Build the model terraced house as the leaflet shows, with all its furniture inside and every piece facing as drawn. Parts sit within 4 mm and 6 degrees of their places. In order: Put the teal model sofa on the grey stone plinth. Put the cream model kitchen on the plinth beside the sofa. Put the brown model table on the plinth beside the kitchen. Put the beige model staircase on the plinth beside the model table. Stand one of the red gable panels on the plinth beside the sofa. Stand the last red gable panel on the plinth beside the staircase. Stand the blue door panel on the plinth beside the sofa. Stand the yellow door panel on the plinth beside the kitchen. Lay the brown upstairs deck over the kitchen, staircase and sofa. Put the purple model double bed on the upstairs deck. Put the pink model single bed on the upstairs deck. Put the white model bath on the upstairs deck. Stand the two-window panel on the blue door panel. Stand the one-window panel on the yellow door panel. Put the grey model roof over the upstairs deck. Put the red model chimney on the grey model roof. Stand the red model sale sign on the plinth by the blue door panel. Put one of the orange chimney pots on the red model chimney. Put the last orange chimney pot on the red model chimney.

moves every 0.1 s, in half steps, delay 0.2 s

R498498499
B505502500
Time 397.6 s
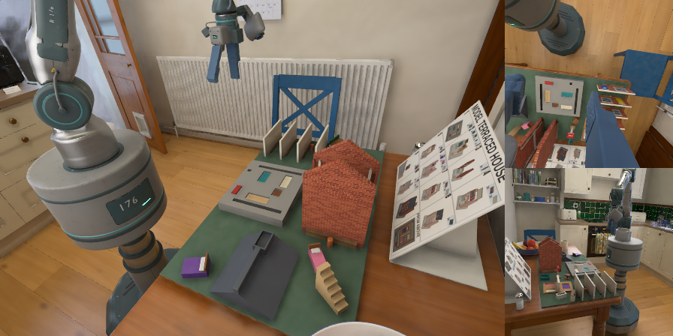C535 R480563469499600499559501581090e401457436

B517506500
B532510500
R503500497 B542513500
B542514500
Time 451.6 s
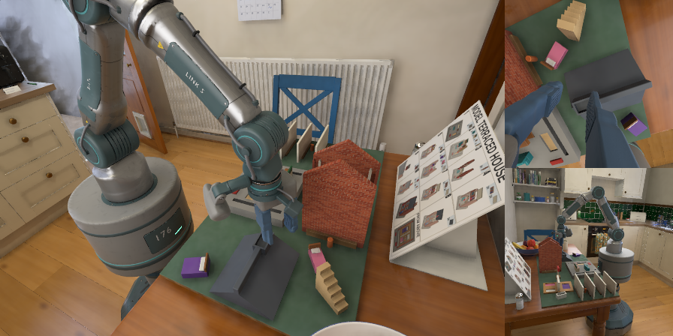C535 R501619345500600501411500454044e438497384

R558498419
R565498437
R565498468
R556498501
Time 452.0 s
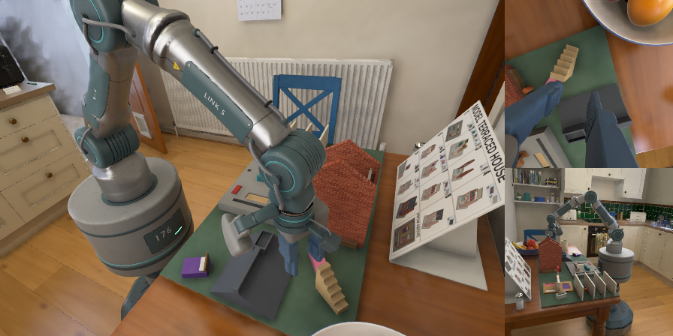C535 R513619326500600501412500453044e447508374

R541500521
R523506521
R509510515
R502510505
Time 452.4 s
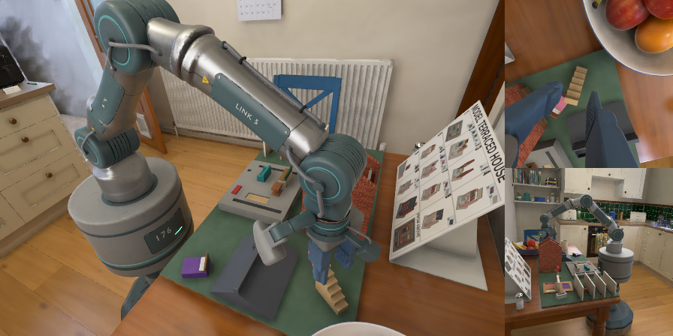C535 R524619326500600500412500453044e453513374

R499504502
hold
hold
hold
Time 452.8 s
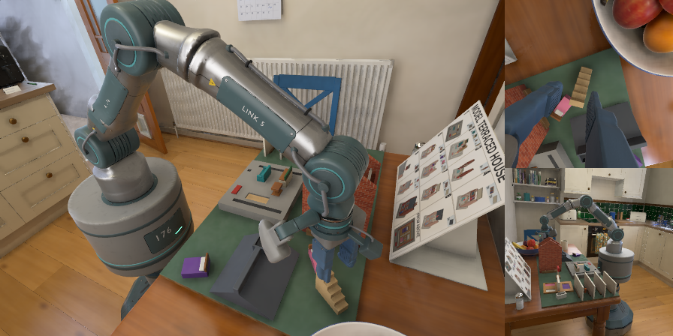C535 R524621327500600500411500454044e453513374

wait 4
R499498502
hold
hold
R499498502
hold
hold
R497502501
R499510502
R500524500498498499500
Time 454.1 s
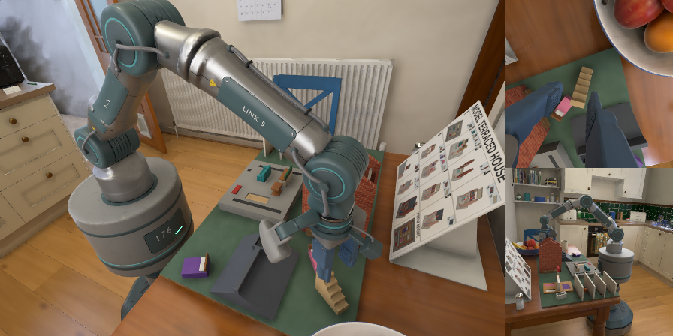C535 R524622327500600500411500454044e453513374

R500534500
R499540502
R499542502
R499542502
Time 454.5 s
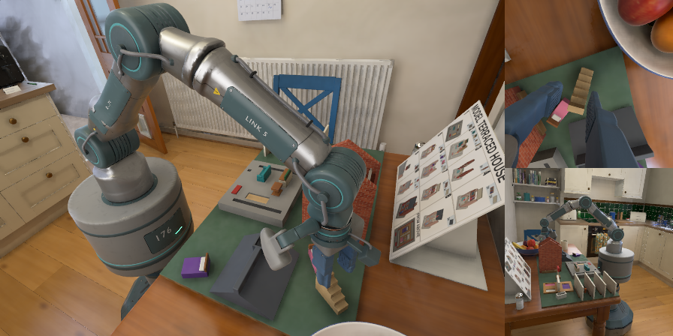C535 R525629327500600499412500453044e455516373

R501538503
R499528502
R499516502
hold
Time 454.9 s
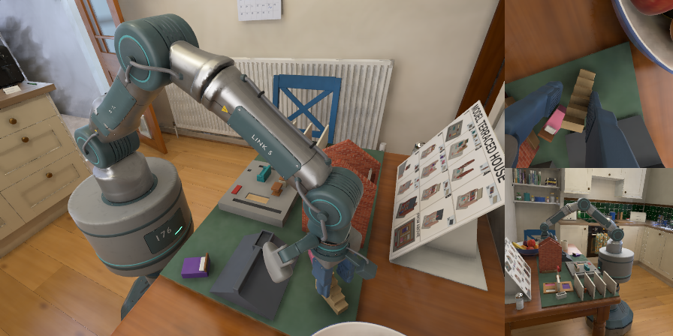C535 R525637327500600499412500453044e458520372

hold
R498496499500500500475
hold
R499498502
hold
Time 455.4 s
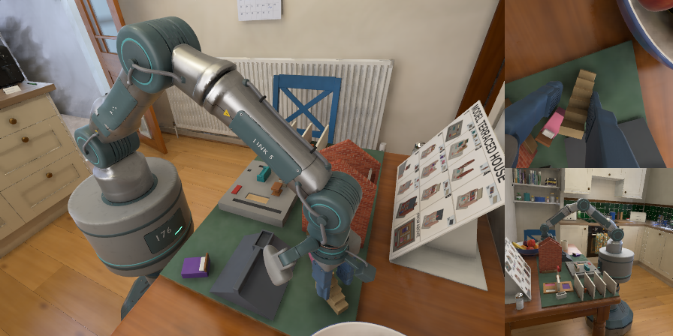C535 R525638327500600499412500453044e458520371

hold
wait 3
R497486501
R497472501501502498500
R496446505501514498500
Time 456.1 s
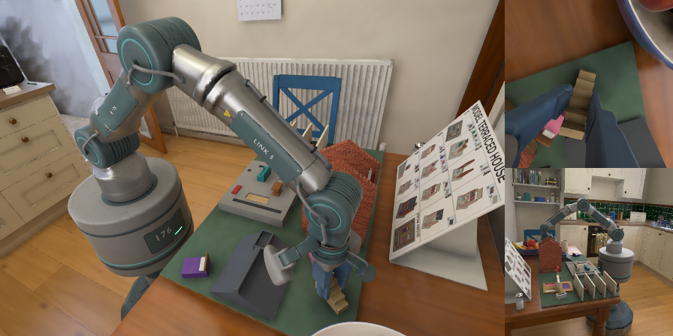C535 R525638327500600499412500453027e458520372

R492428514500530500500
R488420532500548500500
R483428549502560501500
R476442564502566501500
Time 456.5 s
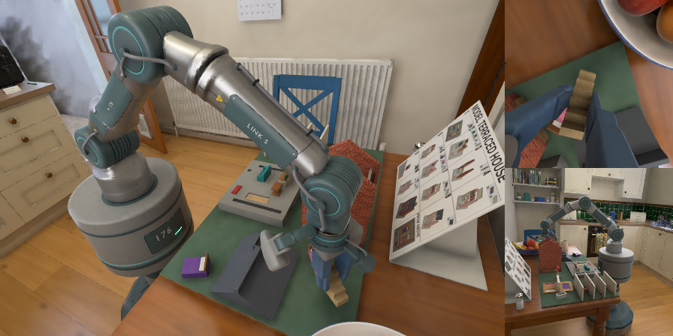C535 R524626329501600499406501467027e453512376

R469458574502568501500
R468472582502568501500
R466482586502566501500
R466490586503566499500
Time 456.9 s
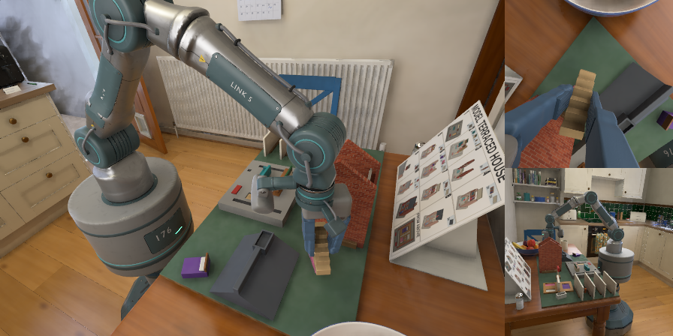C535 R519616343501600499401501515027e446501386

R466494586503568499500
R466496586502568501500
R466498586502566501500
R466498586503566499500
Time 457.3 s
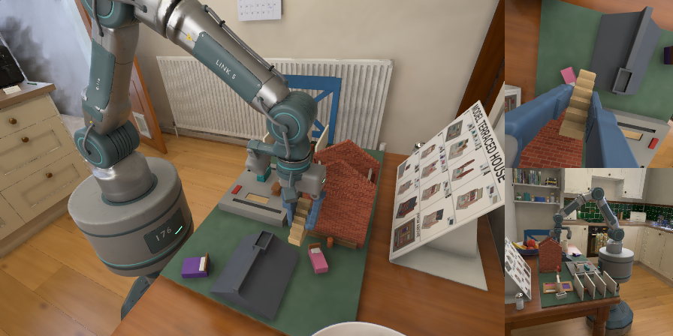C535 R512614361501600498421501561027e439494395

R465496588503568499500
R465496588502568501500
R466498586502568501500
R466502586502568501500
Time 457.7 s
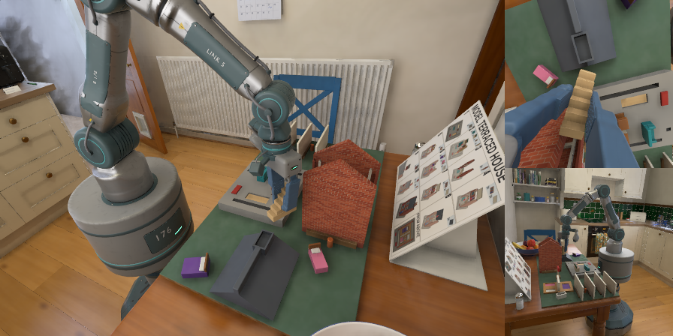C535 R505614379500600498459502591027e433489404

R464506585503566499500
R467518579503566499500
R470530572503564499500
R479542552502552501500
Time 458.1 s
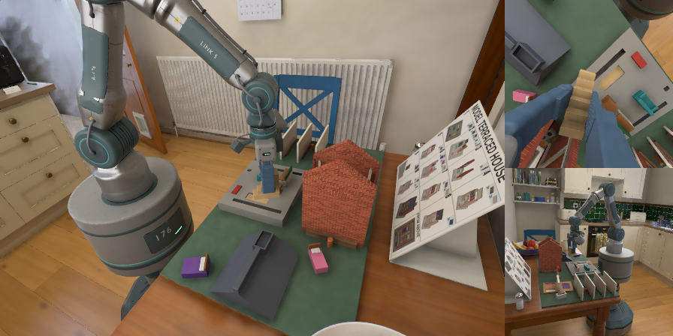C535 R498616397499600498507502600027e428487410

R486548531502538501500
R493542515503524499500
R496532505501512498500
R497518501
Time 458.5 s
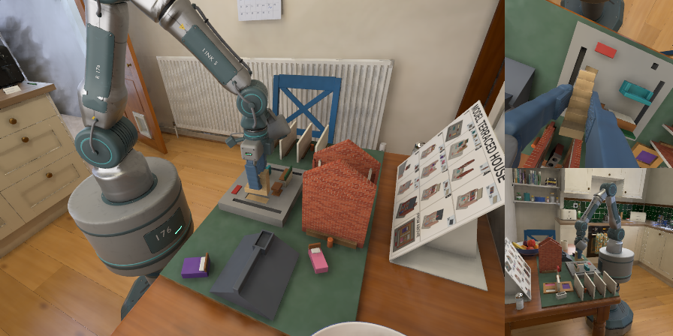C535 R494625407498600499541501591027e433489413

R496510500500502500500
hold
R498498499
hold
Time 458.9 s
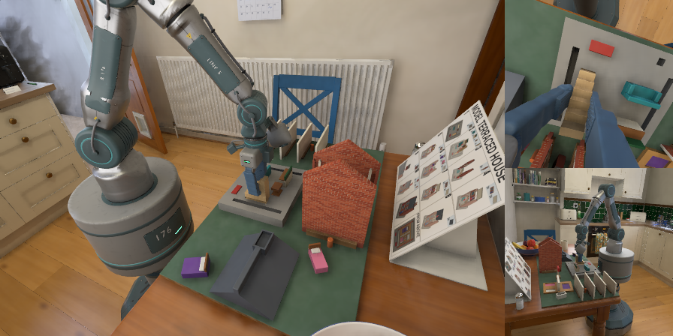C535 R494629407499600500545501590027e436490412

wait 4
R497500501
R496502500501500498500
R496504500
R496506498
R498506499
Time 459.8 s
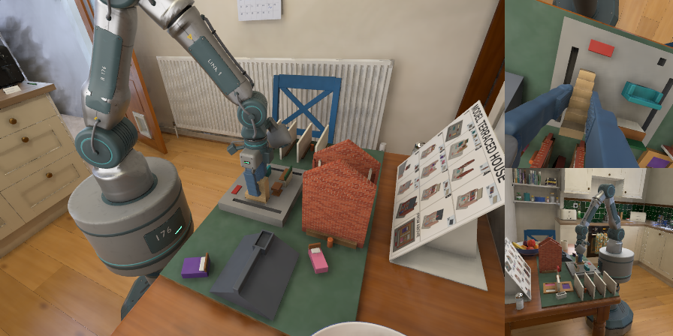C535 R494630408499600500544500590027e436490412

R498506499
hold
hold
hold
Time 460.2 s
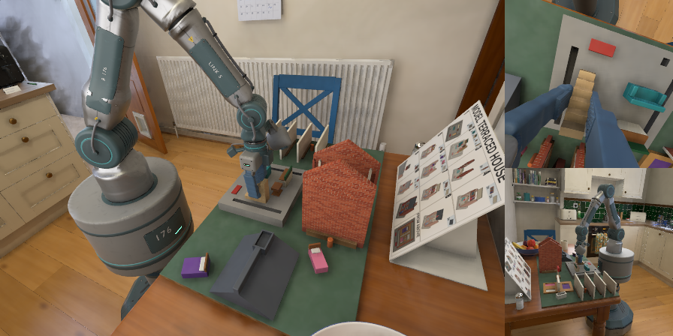C535 R494632407499600500545500590027e437491412

hold
hold
R497500501500500500514
R497500501500500500509
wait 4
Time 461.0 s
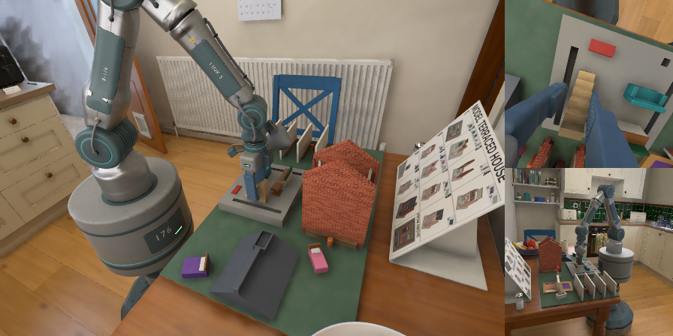C535 R494632408499600500544500590036e438491412

R498492499
R499482502
R499466502
R497450501
R498438499
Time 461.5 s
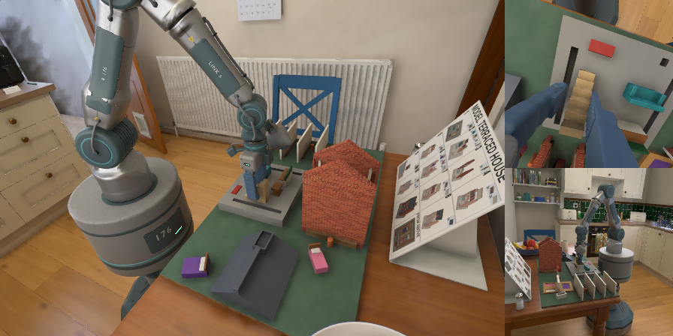C535 R494630408499600500545500590036e435490413

R498434499
R500424500
R501412498
R506400496
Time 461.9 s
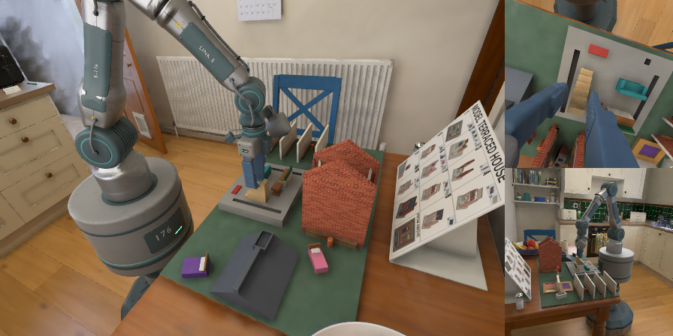C535 R494617408499600500545500590036e425485413

R516396494
R531400490500500500492
R545406483
R560418478
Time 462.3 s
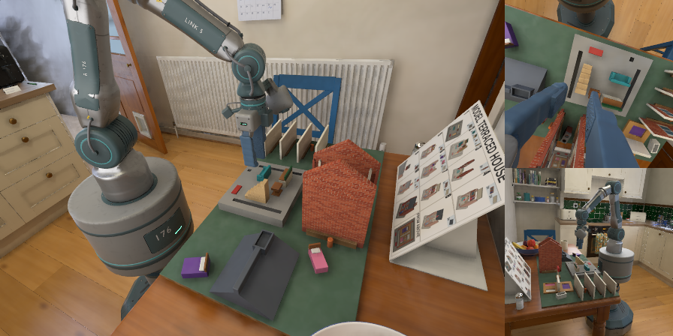C535 R497596407500600500545500590036e416482414

R574432476499500502500
R585448472
R593462467
R596474466
